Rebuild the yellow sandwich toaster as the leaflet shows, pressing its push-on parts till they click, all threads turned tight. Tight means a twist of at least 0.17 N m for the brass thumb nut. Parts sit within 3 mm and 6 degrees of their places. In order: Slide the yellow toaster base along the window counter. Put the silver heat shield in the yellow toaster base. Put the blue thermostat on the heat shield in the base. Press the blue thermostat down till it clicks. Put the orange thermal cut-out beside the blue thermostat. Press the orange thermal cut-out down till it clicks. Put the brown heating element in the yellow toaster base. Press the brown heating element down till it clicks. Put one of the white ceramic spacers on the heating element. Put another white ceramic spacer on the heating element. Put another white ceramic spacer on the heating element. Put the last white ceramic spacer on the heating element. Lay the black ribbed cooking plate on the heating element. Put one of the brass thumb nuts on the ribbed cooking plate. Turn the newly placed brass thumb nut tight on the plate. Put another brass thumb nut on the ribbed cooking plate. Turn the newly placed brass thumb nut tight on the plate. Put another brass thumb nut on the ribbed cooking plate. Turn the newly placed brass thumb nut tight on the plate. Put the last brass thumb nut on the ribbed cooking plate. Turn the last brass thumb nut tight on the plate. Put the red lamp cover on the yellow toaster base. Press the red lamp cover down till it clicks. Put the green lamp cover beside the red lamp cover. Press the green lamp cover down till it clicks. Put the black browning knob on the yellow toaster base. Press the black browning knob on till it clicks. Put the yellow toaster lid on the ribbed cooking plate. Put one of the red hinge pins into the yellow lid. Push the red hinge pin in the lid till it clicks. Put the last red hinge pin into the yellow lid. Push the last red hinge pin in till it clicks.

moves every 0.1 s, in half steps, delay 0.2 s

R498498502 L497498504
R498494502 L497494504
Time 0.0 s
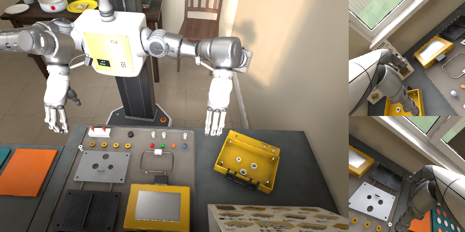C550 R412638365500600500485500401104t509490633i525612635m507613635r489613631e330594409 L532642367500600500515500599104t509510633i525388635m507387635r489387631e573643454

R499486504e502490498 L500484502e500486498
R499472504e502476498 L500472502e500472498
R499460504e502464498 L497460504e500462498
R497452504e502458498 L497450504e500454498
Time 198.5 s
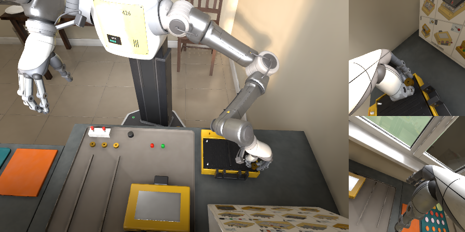C550 R421599354500600500471500404104t509490633i525612635m507613635r489613631e347554409 L581692347501600500402501518017t515469634i526435636m506436635r489455564e591631433

L499498504498616502500t500494499e526400553
L499498504498616502500t500494499
L499498504500614502500t500494498
L499498504498598502500t499495499
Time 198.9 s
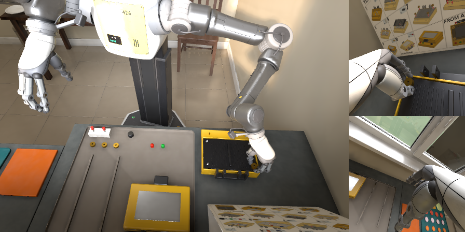C550 R421598354500600500471500404104t509490633i525612635m507613635r489613631e346554409 L581692347501600500448500586017t515468634i526435636m507435635r489455564e600609446

L499498504498582502500t499495499
L499498504500572502500t499495499i499505498
L501494504500548502500t500498499i500502499m500501499
L503490505t500499500i500499501m500499500
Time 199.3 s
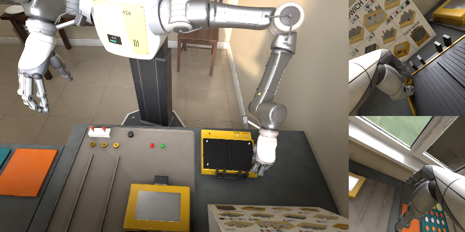C550 R421599354500600500471500404104t509490633i525612635m507613635r489613631e346554409 L580692347501600499519500598018t515469634i526434636m507435635r489455564e600589441

L499488504500482500500t500500499i500499501
L499486506500450500500t500501500i500499500m500499500e517538551
L501484506500434500500i500498499m500498500e519556562
L499486504498422500500t500502500i500497499m500498500e516576557
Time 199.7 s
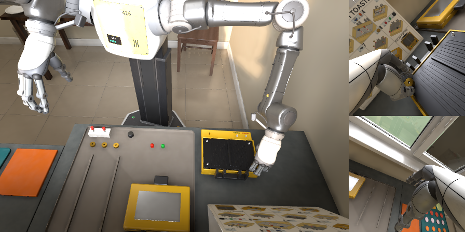C550 R421599354500600500471500404104t509490633i525612635m507613635r489613631e346554409 L580692347500600500534500594020t515470634i526434637m507434635r489455564e598583435

L497494504500406498500t500503500i500496500m500496500e508602542
L498498502500392498500t500502500i500495500m500495500r500501503
L498496500500386500500t500500501r500501505e486602470
L496496499500384498500t500499500i500499499r500501506
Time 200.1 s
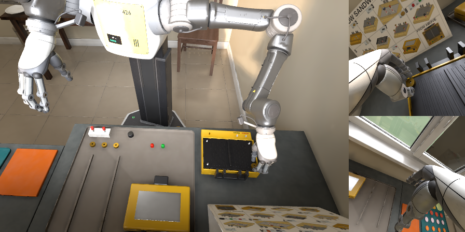C550 R421599354500600500471500404104t509490633i525612635m507613635r489613631e347554409 L581690348500600500467500594026t515472634i526429636m507430635r489455564e601605448

L496498501500386498500e467596426
L493502503502386498500e459588413
L494504501502384498500r500500501e454568402
L494506501502408498500t500497500i500502500m500503500r500500501e463532411
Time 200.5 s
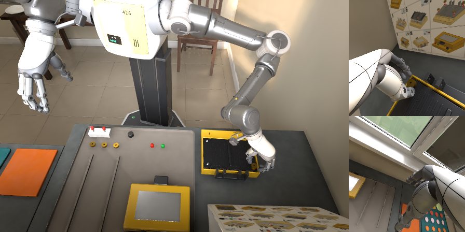C550 R421599354500600500471500404104t509490633i525612635m507613635r489613631e347554409 L581690348499600499412500547028t515471634i526428635m507427635r489457570e597619439

L496508501502454498500t501496500i500504500m500505500
L500504502t501496500m500505500
L499502504t500499500i500504500m500505500
Lt500501500i500504500m500505500
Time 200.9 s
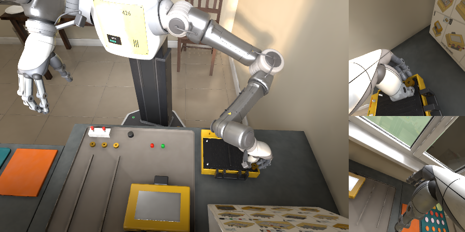C550 R421599354500600500471500404104t509490633i525612635m507613635r489613631e347553409 L580692347500600499401500486023t515469634i526430635m507430635r489457571e590628425

L498498502502498500500i500504500m500503500
L498498500500520500500i500504500m500500499
L500498500500566500500t500495499i499501499m499503498e529444533
L499498504500600500500t501493499i499501499m499504498r500500497
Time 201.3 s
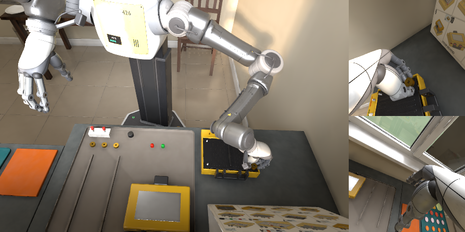C550 R421598354500600500471500404104t509490633i525612635m507613635r489613631e347553409 L580692348500600500401500485020t515470634i526434635m507434636r489457571e590628424

L499496506498612500500m500504499e540392559
L499496504498616500500t500494499m500502500r500500497
L500496502500618500500t500495499i499503499r500500497
L498496502500616502500t500495499r500500497
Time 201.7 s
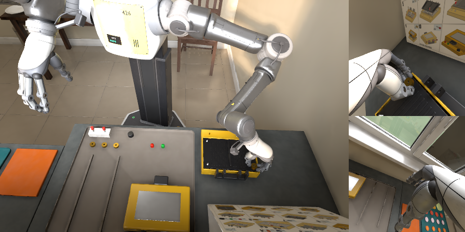C550 R421598354500600500471500404104t509490633i525612635m507613635r489613631e346554409 L581692347501600500411501545018t515468634i526434635m506436635r489457569e597612434

L498498502498616502500t500495499r500499497
L500498502498616502500t500495499i500504499
L500498502500616502500t499495498r500499498
L499496504499594504500t500498500i500502500m500501500r500500499
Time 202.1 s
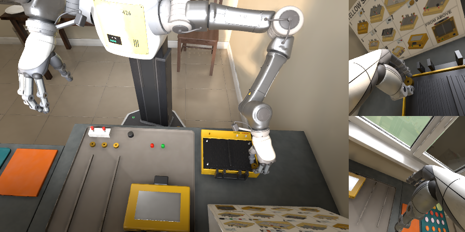C550 R421598354500600500471500404104t509490633i525612635m507613635r489613631e347554409 L580693347501600500476500597017t515468634i525433635m506436635r489456565e600592441

L499492504499550504500t500500501i499500500m500501500r500501501
L499488504500496502500t500501500i499499500m500499500
L499484504498442500500i500499500
L499482506498406500500t500500499i500498500m500498500e513530545
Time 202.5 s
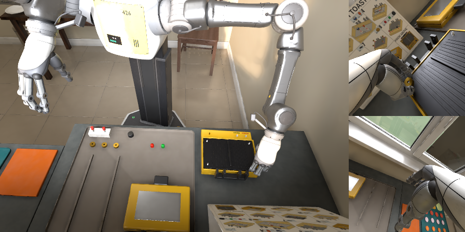C550 R421599354500600500471500404104t509490633i525612635m507613635r489613631e346554409 L580692347500600500539500592018t515469635i525433635m506435636r489456564e597583434

L499486506500390500500i500498500m500498500
L500492502500384498500t500503500i500497500m500497500
L498496500500384498500t500502500i500498500
L498496500500384498500t500501500i500498500m500496500r500500502e490592458
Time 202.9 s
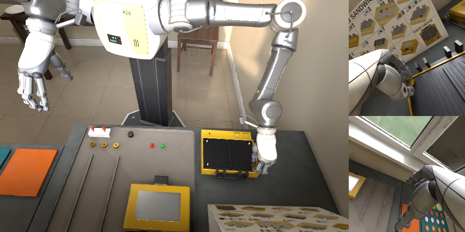C550 R421598354500600500471500404104t509490633i525612635m507613635r489613631e346553409 L581690348499600500482500598021t515470634i525431635m506433636r489456565e600588441

L497498504500384498500r500500504
L495498503500386498500r500500505
L495502503502386498500m500499500
L494506501502400498500t500497500i501502500m501503500r500500502e452598430
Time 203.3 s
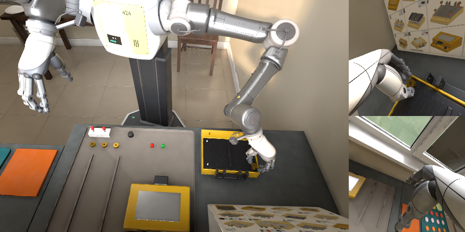C550 R421599354500600500471500404104t509490633i525612635m507613635r489613631e347554409 L581690348499600499409500541026t515471634i525429635m506429636r489457568e597613433

L494508501503444496500t501495500i501504500m501506499r500500501
L496508501502482498500i500504500
Lt500501500i500505500m500505500
Li500505500m499500500
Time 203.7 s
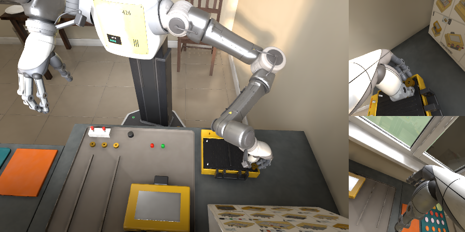C550 R421599354500600500471500404104t509490633i525612635m507613635r489613631e347553409 L580692347500600499401500487022t515469634i526430635m507431635r489457571e591626425

L500498502500500498500t500499500i499500500
Lt501494499i499501499m500502499r500500499
Lr500500497
Lt500495499i500502499
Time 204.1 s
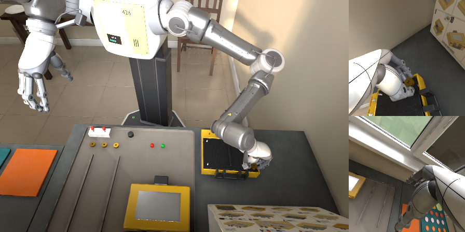C550 R421598354500600500471500404104t509490633i525612635m507613635r489613631e346553409 L580692348501600500401501485020t515470634i525434636m506433635r489457571e590627424

Lt500496499r500500497e496512499
Lt500496499r500499497e487542506
L498496502t500496499e476570513
L498498502e468580513
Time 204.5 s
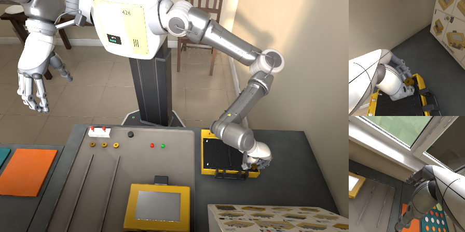C550 R421599354500600500471500404104t509490633i525612635m507613635r489613631e346553409 L580692348501600500401501485019t515468634i525433635m507433635r489457568e590627424

Lt500495499m499503499e462578510
Lt500495499r500500499e469558505
Lt500495499
Lt500496499r500499499
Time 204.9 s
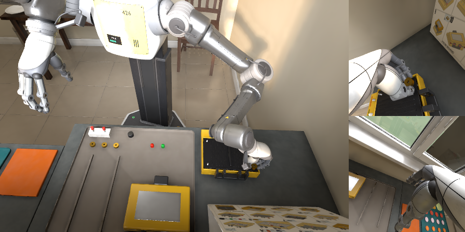C550 R421598354500600500471500404104t509490633i525612635m507613635r489613631e347554409 L580692348500600500401500485019t515468634i526434635m507433636r489456566e584643428

Lt500496499
Lt500496499
Lt500496499r500501500
L500496502500516500500t499496499i500501500r500501501e517474507
L500498502500560500500e551428536
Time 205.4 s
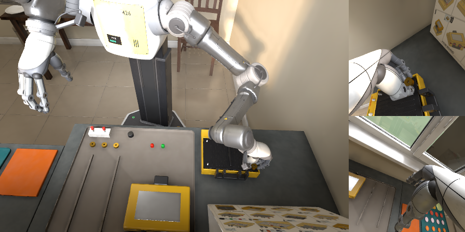C550 R421598354500600500471500404104t509490633i525612635m507613635r489613631e347554409 L580692348501600500401501485019t515468634i526434635m506433635r489455564e582646428

L501498504500596500500t499496499
L501496506500612502500t499495499e561398578
L501498504500616502500t499494499r500500499
L500498502498616502500t499494499i500503499
